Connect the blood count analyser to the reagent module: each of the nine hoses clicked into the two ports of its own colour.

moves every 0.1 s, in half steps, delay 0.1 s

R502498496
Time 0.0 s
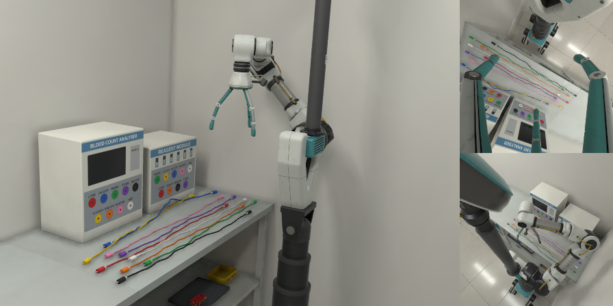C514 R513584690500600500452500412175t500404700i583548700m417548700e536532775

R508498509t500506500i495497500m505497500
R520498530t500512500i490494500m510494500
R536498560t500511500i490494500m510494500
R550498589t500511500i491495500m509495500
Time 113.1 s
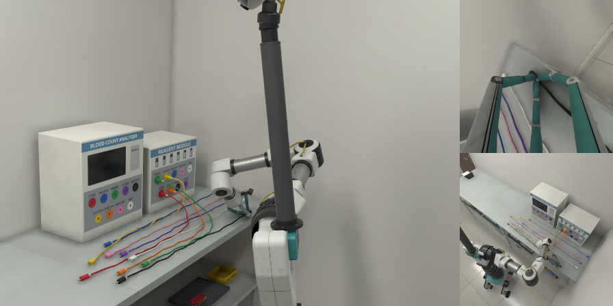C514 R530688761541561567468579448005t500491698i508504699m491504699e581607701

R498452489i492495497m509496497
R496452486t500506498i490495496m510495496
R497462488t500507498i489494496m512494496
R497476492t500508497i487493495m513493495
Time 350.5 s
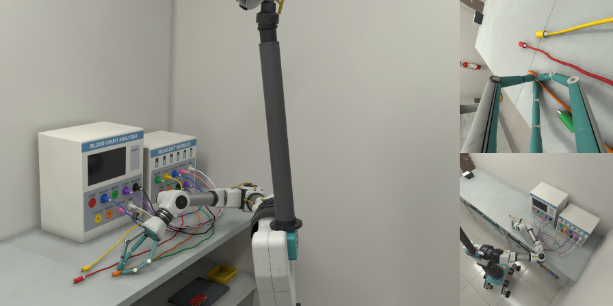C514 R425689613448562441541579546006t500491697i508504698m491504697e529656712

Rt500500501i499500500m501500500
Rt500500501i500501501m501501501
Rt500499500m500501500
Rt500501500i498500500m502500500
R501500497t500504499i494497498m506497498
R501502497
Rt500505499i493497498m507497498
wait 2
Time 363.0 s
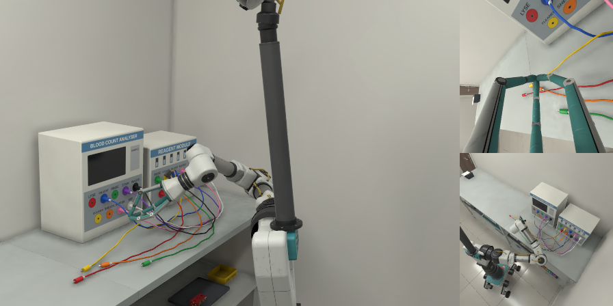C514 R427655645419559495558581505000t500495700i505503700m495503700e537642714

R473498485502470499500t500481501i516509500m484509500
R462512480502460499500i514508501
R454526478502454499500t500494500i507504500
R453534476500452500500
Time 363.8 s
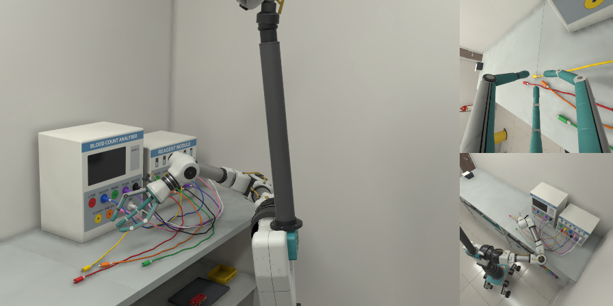C514 R415662637430560462552580530037t500475700i522512700m478512700e532649714

R454542475500452500500
R456542474500452500500
R458544473502452499500
R459546472502452499500
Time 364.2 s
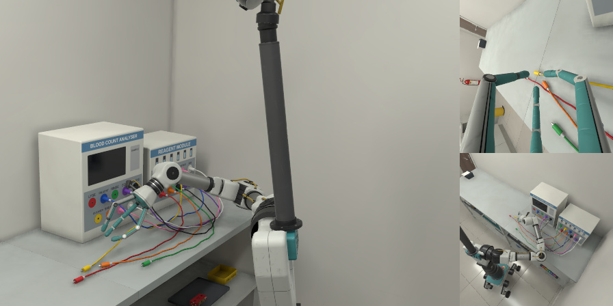C514 R409668633441561447545579541037t500475700i522512700m478512700e525654712

R463548470502452499500
R466548470500456500500
R474544472500466500500
R481538475501476502500
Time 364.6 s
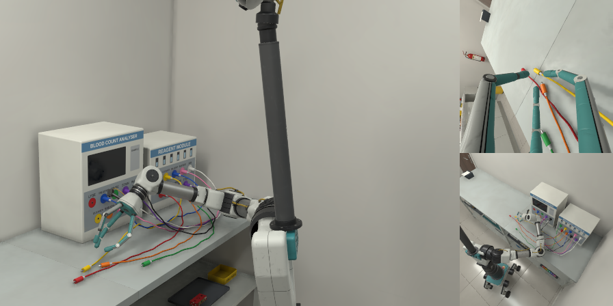C514 R403677628458561433533579552037t500475700i522513700m478512700e512662706

R489526481
R496516486
hold
R499502496
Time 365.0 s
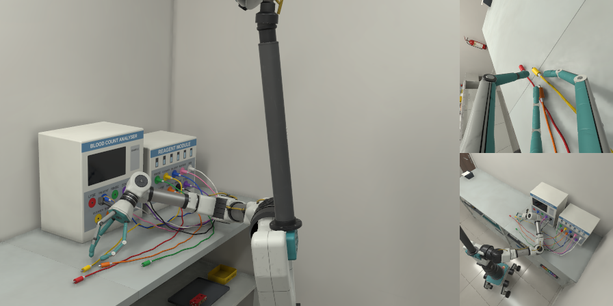C514 R401682625465561429527579555037t500475700i522513700m478512700e506666703

hold
hold
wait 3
R498496487t500505500i497498500m504498500
R492494474500498500500t500510500i492495500m509495500e483498492
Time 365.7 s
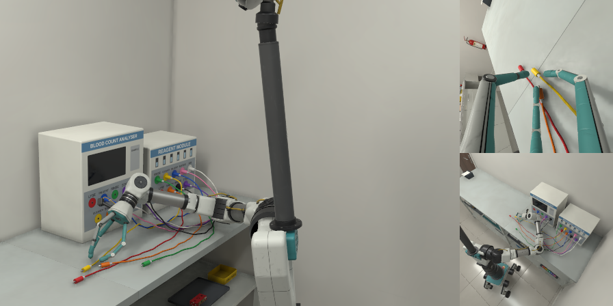C514 R401683624465561429527579555037t500475700i522512700m478512700e506666703

R483496456t500512500i490494500m511494500
R476500446t500503499i496498499m504498499
R479504451500498500500t500508497i491495497m509495497
R487508466t500502500i497498500m502499500
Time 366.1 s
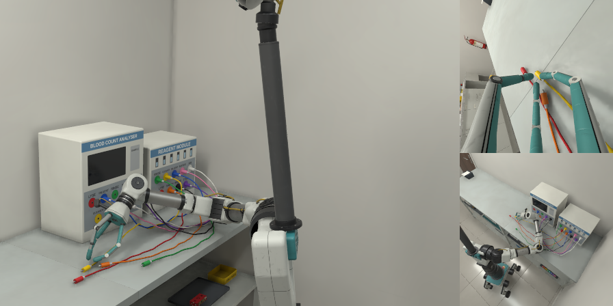C514 R398683618466561429526579556015t500486699i513507699m488507699e501667700

R494510480500498500500t500503500i497498500m503498500
R498508489t500505499i494496498m507496498
R500508493t500499501i501501501m499501501
R501506497
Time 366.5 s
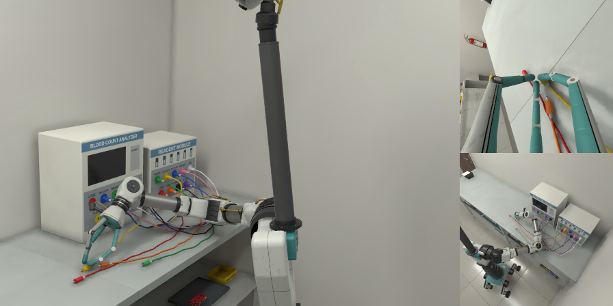C514 R396684615466561429526579556003t500492698i507504698m494504698e499667699

R502506499
R502508499t500499500
R502508499
R502508499
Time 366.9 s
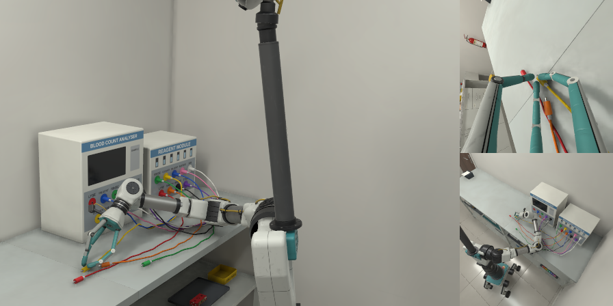C514 R396686615467561429526579556009t500489700i510506700m491506700e500668699

R499504498500502500500
R494502499
R488500501502506499500
R479500502502508499500
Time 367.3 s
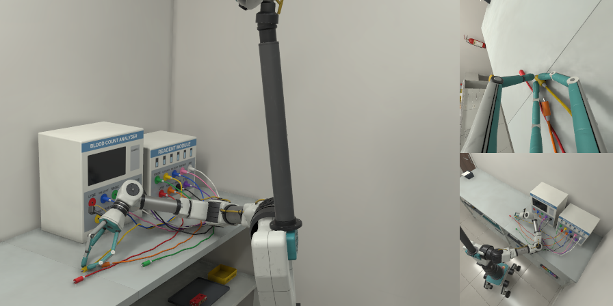C514 R396687615466561429526579555010t500489700i510505700m490505700e500669699

R473498503500512500500
R472498504500514500500m501502500
R478498503
hold
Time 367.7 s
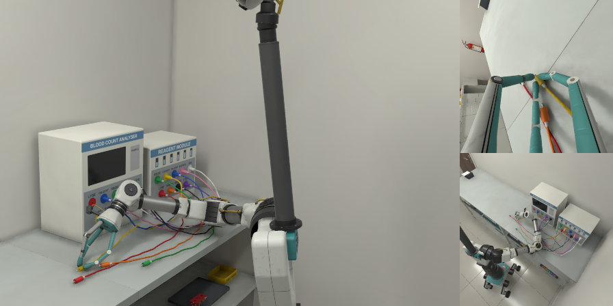C514 R391687616462562431530579554010t500489700i510505700m489505700e498668698

Rm502502500
Rm502503500
hold
hold
R510490515t500494500i505504500m497506500
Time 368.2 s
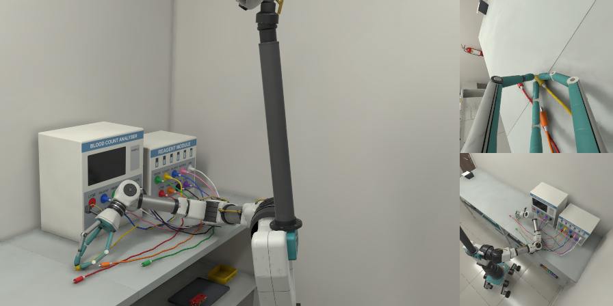C514 R390687617461562432531579553010t500489700i510505700m490505700e498668698

R519482533t500489500i511507500m490510500
R528474549501502502500t500488500i512507500m486511500
R532474551i507504500m491504500
R526480538i502501500m497499500
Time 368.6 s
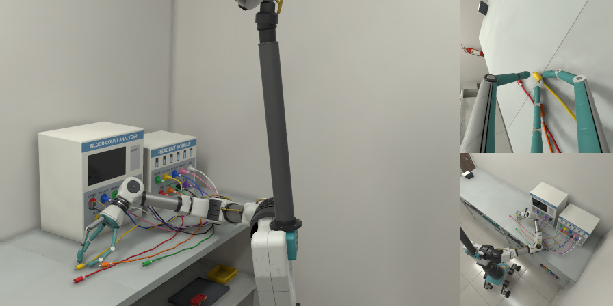C514 R393685622460562432531579553037t500476700i521513700m478516700e501667700

R518488524m501497500
hold
hold
R502496499
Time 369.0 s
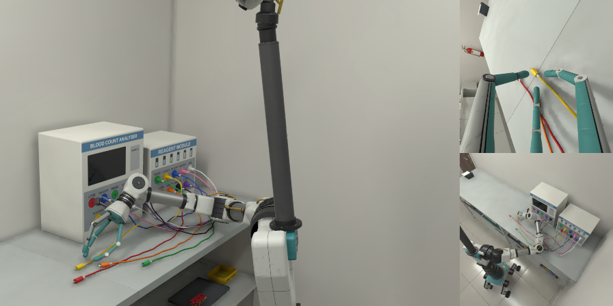C514 R395683626460562432531579553038t500475700i522513700m478513700e505666702

R502496499
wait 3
R494508480t500506500i495497500m505497500
R487518463t500510500i491495500m509495500
R486526461499502498500t500504499i494497499m505497499
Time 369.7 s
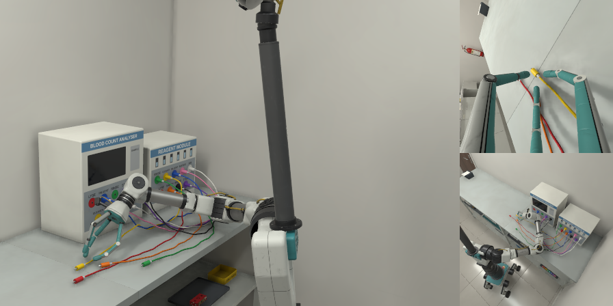C514 R395684626460562432531579553031t500479700i519511700m481511700e505666702

R490526471t500501500i499499500m501499500
R496520486t500501500i499499500m500499500
R499516491t500506499i494496498m506496498
R497510492t500501500i499499500m501499500
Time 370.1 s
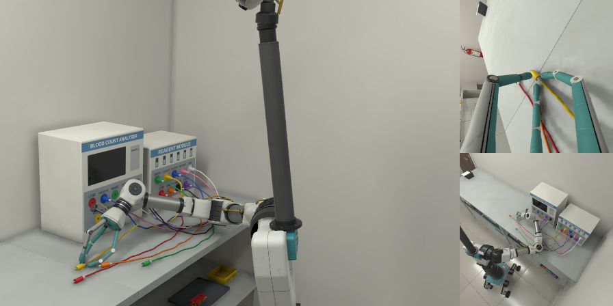C514 R393688621460562432532579553018t500485699i513507699m486507699e503668700

R498506489t500501500i498499500m502499500
R498500489t500505499i494497499m506497499
Rt500510497i488494496m512494496
Rt500498501i503502501m498502501
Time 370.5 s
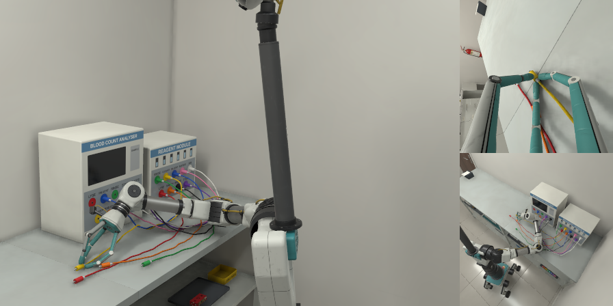C514 R393689620460562432532579553009t500488698i509505698m491505698e502669700

R503498501i505503502m495503502
Rt500495502i506504502m495504502
hold
Rt500500499m497503501
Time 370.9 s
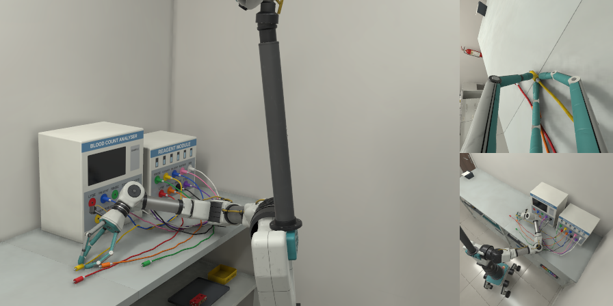C514 R393689620460561432532579552016t500485700i512506699m488506699e502669700

Rt500501500
hold
Ri502504501
Rt500505500i496499501m504499501
R501504497t500506499i496499500m504499500
Rt500506500i495498500m505498500
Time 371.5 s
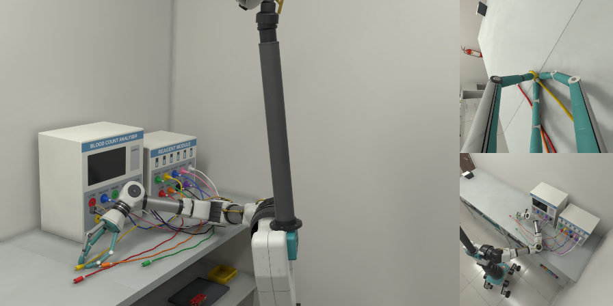C514 R393689620460561432532579552010t500489700i510505700m490505700e502669700

Rt500501500i495498500m505498500
R502502496t500503499i497499499m503499499
Rt500508497i493497497m508497497
Rt500509496i492497496m509497496
hold
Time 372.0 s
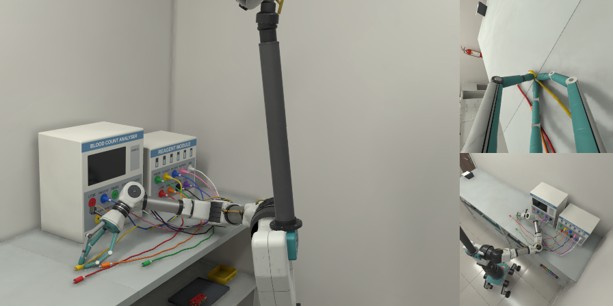C514 R392689620460561432532579552007t500490699i508504699m491504699e502669700

Ri491496497m509496497
R503500498t500508498
R503496498
R503492498
R503482498i490496496m510495496
R504466502t500509497i489494495m511494495
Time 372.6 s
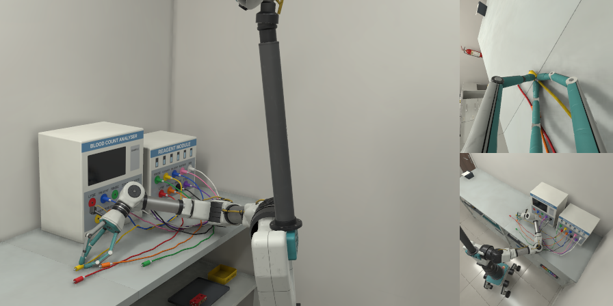C514 R393689620460562432532579552006t500491699i508504699m492504699e502668700

R506452506t500509497i488493495m512493495
R508448509t500510496i486493494m514492494
R507458507
R505474504
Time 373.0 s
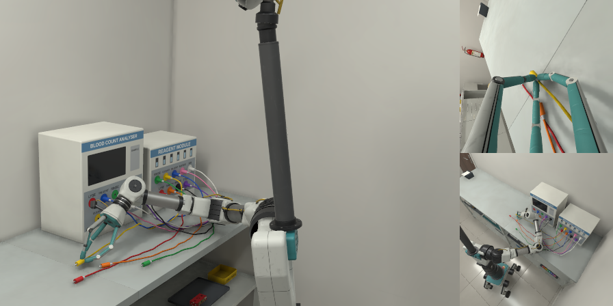C514 R393683621460562432532579552004t500492699i508504699m492504699e502666701

R503486501
hold
hold
hold
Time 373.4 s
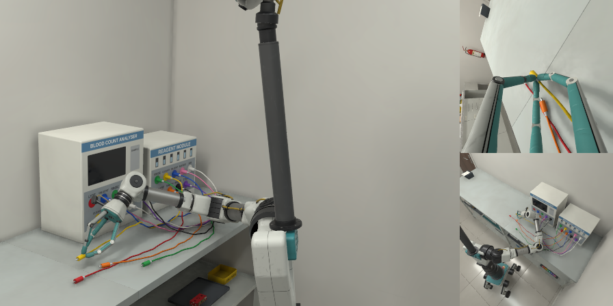C514 R394680622460562432532579553004t500493698i508504699m492504699e502665701

Re502496503
Re506482508
Re509466513
Re511456517
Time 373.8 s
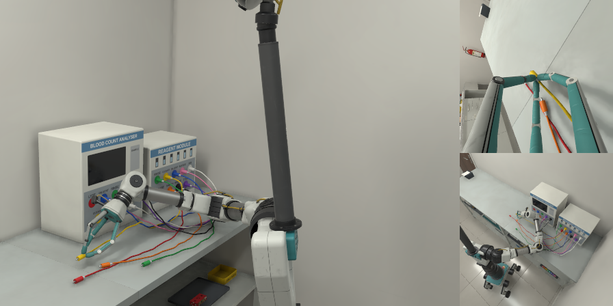C514 R394680622460562432532579553004t500493698i508504699m492504699e502663702

Re511452517
Re510452515
Re511454512
hold
